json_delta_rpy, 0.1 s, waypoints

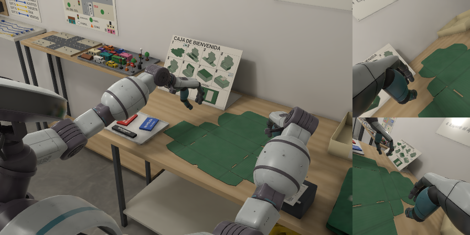R 1022 -199 109, 23 16 -96, 76 59 28, 30, tips 22 33 153, 30 83 154, 6 83 154. L 1082 207 104, 28 -10 -96, -90 32 -29, 27, tips 22 -35 153, 29 -82 154, 6 -82 154. Base. Camera -97 -578 898, 68 51 -52, 60 -80 -1

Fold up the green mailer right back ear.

{"right": {"position": {"x": -0.1, "y": 0.0, "z": -0.1}, "grip": 0.24, "thumb": {"thumb_x": 0.1, "thumb_y": -0.2, "thumb_z": 0.5}, "index": {"index_x": 0.0, "index_y": 0.7, "index_z": 0.5}, "middle": {"middle_x": 0.0, "middle_y": -0.1, "middle_z": 0.0}}, "left": {"position": {"x": -0.3, "y": 0.2, "z": -0.4}, "rotation": {"roll": 0.0, "pitch": 0.3, "yaw": 0.2}, "grip": 0.25, "thumb": {"thumb_x": 0.0, "thumb_y": 2.3, "thumb_z": 0.1}, "index": {"index_x": 0.0, "index_y": -1.5, "index_z": 0.1}, "middle": {"middle_x": 0.1, "middle_y": -1.2, "middle_z": 0.0}}, "base": {"forward": 0.7, "left": -0.1, "turn_left": 0.0}}
